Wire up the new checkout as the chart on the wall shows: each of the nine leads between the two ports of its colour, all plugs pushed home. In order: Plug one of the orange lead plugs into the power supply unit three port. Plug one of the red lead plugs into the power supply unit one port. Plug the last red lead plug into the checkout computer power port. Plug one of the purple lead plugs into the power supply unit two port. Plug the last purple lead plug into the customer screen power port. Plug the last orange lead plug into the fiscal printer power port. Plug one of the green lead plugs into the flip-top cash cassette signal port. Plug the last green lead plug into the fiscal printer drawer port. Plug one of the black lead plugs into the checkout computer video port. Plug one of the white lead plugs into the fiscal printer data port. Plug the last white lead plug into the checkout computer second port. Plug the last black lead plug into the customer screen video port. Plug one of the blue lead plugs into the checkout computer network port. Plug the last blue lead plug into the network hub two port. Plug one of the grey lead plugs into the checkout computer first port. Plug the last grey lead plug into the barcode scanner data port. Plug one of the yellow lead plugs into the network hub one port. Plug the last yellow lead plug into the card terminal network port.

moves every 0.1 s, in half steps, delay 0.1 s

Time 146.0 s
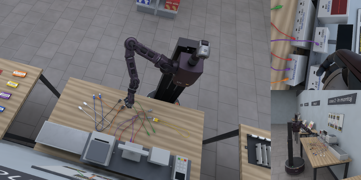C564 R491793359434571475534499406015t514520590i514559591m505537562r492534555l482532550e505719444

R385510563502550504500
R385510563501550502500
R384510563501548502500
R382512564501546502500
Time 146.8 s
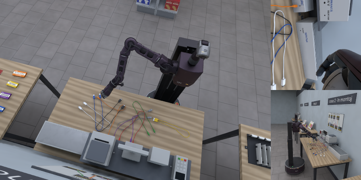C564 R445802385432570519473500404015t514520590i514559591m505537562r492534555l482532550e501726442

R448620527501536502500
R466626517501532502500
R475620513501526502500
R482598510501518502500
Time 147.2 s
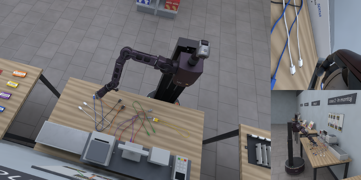C564 R435829391439570536450500414015t514520590i514559591m505537562r492534555l482532550e496747434

R488574507501510502500
R493540505
R497516503
hold
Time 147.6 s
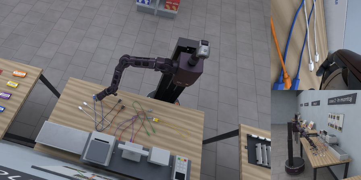C564 R433839392440570539446500416015t514520590i514559591m505537562r492534555l482532550e495755431

hold
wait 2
R502496499
hold
R499496498
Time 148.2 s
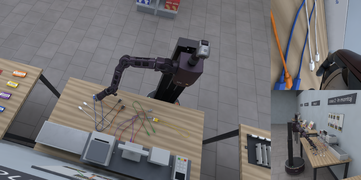C564 R433839392440570539446500416015t514520590i514559591m505537562r492534555l482532550e495755431

hold
hold
hold
R496522502500508500500t500502500i500498500
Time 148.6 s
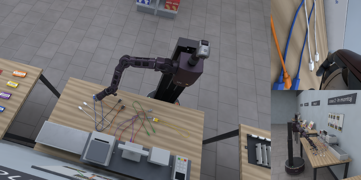C564 R432839392440570539446500416015t514520590i514559591m505537562r492534555l482532550e495755431

R490544502501516502500t500509497i501492497m500500498r500500499l500501499
R490552502501516502500t500504499i501497499m499500500r500499500l500501500
R496544500500510500500t501511496i502490496m500500498r500500498l500501499
R501524502t500499501i500499501m500500501r500500501l500500501
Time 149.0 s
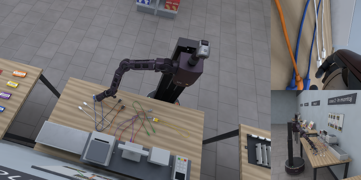C564 R430848393443570544439500421006t515526589i515553589m505537561r492534555l482533549e496765427

R503508501t501504499i501494499m500500499r500501499l500500499
Rt500494503i499506503m500500502r500500501l500500501
Ri499505502m500500501l500500501
Rt499495502
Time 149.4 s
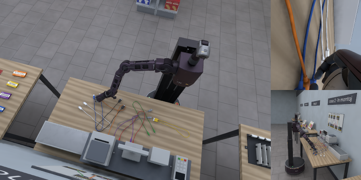C564 R431849393444570544438500421007t515525590i515553591m505537562r492534555l482533550e496766426

R502500499
R502502499
R502506499
R502508499
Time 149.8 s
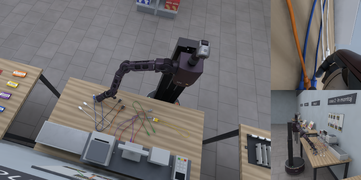C564 R431850393444570544438500421010t514523591i515555591m505537562r492534555l482533550e497766426

R502508499
R502498499
Rt502499501
hold
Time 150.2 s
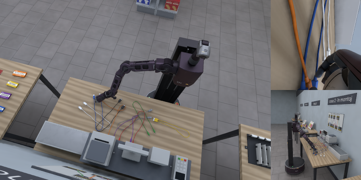C564 R430850393444570544438500421010t514523590i515555591m505537562r492534555l482533550e497767426

hold
Rt502500500
hold
hold
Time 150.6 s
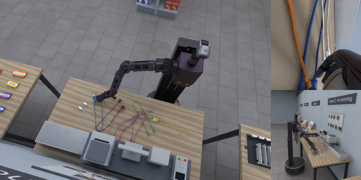C564 R430850393444570544438500421010t514523590i515555591m505537562r492534555l482533550e497767426

R488488507t501496501i499503500
R471480515t501495501
R457484521
R455500522499500503500t499499500
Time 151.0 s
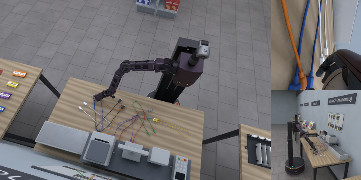C564 R425848395444570544438500421016t515519591i514558592m505537562r492534555l482533550e497766426

R468520516
R486532508
R498526501
hold
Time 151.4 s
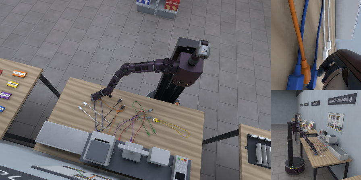C564 R421853397443569544438499421015t514519591i514558592m505537562r492534555l482533550e498773423

hold
hold
hold
R512498493t500501500
R521496489
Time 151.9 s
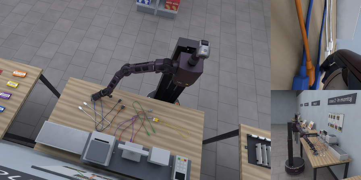C564 R421853397443569544438499421015t514520591i514558592m505537562r492534555l482533550e498773423

R528496494502500499500
R529498503
R527498497
R525498487
